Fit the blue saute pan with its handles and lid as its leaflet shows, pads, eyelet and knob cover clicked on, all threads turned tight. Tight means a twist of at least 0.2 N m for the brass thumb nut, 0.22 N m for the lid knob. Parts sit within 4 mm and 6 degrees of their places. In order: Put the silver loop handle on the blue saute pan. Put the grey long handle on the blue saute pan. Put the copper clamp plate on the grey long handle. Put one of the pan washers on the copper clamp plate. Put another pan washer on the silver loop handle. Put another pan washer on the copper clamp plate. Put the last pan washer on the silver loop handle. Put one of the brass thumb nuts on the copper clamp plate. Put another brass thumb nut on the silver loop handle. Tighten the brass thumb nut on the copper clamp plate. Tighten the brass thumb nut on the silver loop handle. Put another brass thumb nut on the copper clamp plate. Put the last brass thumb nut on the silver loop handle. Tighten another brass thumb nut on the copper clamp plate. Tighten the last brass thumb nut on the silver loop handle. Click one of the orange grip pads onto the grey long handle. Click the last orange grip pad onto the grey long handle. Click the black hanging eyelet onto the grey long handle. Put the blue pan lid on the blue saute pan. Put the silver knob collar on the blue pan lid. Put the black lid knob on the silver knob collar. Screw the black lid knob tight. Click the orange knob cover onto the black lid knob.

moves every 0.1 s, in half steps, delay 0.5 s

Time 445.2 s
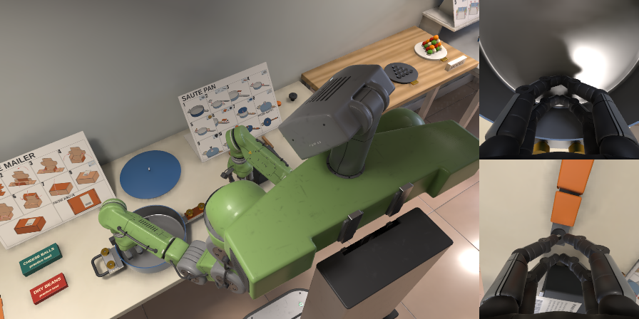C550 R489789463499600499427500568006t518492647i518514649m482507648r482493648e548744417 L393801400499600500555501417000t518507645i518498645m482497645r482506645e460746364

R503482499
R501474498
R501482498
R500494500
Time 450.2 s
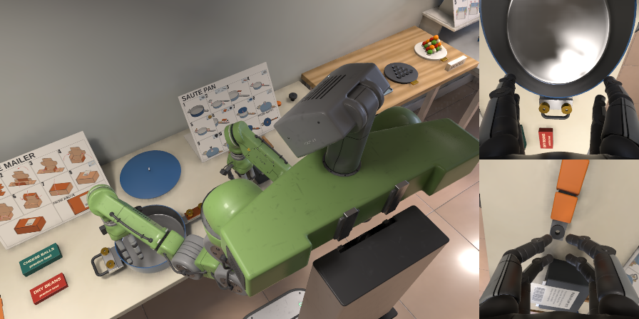C550 R489783463500600500427500568020t519482647i518518646m482518647r482482647e548742417 L393780398500600500555500417126t519577646i518424647m482424647r482572649e459739364

R607470435 L542504604502592501500t500494500i500510500m500511500r500489500
R596472440 L542504604502592501500t500492500i500511500m500512500r500488500
R576478450 L539502600502588501500t500492500i500511497m500512496r500488497
R556484466e553446453 L538502593502582501500t500492500i500511493m500512492r500488493e501492529
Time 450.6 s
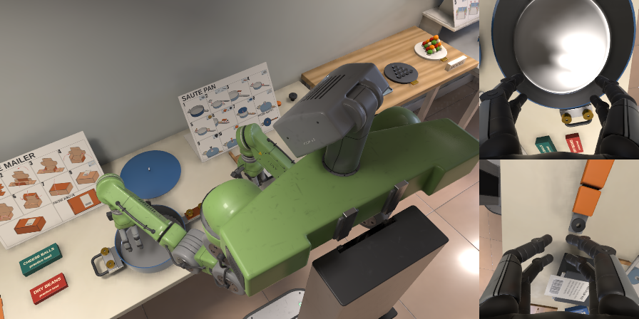C550 R501780456500600500427499568020t519482647i518518646m482518647r482482647e558743410 L397780411500600500521499402109t519563647i518438647m482438647r482563647e459738369

R532492481 L530502576502568501500t500493500i500512487m500513486r500487487
R512498492 L523500558502550501500t500492497i500512487m500511488r500488487
R503502497500500500500 L513500530502528501500t500492493i500511491m500510492r500489491
L506498511t500491490i500511496m500510497r500490496
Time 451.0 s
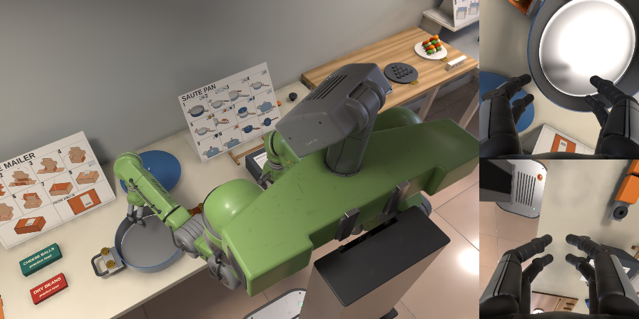C550 R523773442499600501427499568020t519482647i518518646m482518647r482482647e577739395 L406781432500600499456499410089t518555646i518450647m482450647r482550647e459734379

L501498498502502501500t500488488i500509499m500506499r500491499
Lt500489490i500506499m500506499r500494499
Lt500491494i500506499m500506499r500495499
Lt500494498m500505500r500496500
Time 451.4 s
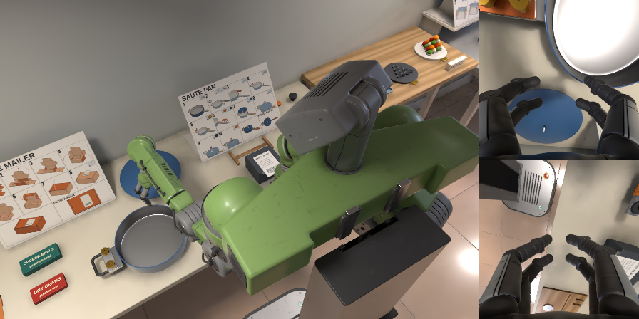C550 R530771438500600500427500568020t519482647i518518646m482518647r482482647e584732388 L412782449500600499418499442063t518545646i518466635m482468634r482533635e459730389

Lt500495500i500503500m500503500
Lt500494500
Lt500496499i500504498m500504498r500497498
Lt500499500i500501500m500501500r500501500
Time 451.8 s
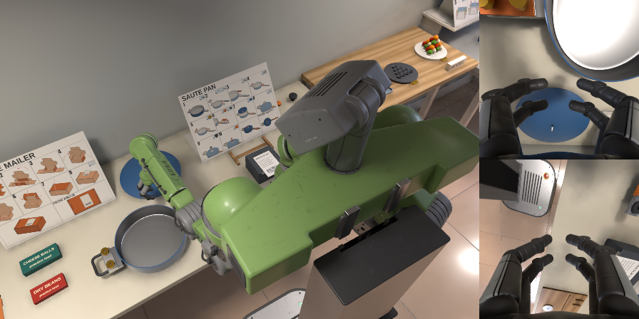C550 R530771438500600500427500568020t519482647i518518646m482518647r482482647e584733388 L413782450499600500415499447038t518530632i518477631m482476631r482523631e459730389

Lt500499499i500502499m500502499r500498499
Lt500498501i500498501m500498501r500501501
hold
hold
